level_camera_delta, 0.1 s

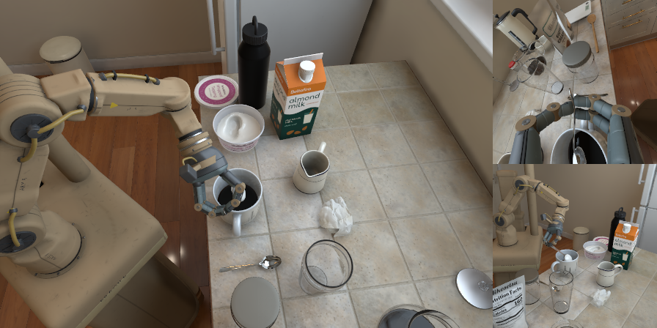R -29 513 225, 42 59 -69, -90 39 -21, 0, tips 0 -7 108, 10 4 109, -10 4 109. Camera 680, 1 84 54, 100 -1 0

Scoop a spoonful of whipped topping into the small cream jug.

R500513511494509507500t500516485i500489494m500486489
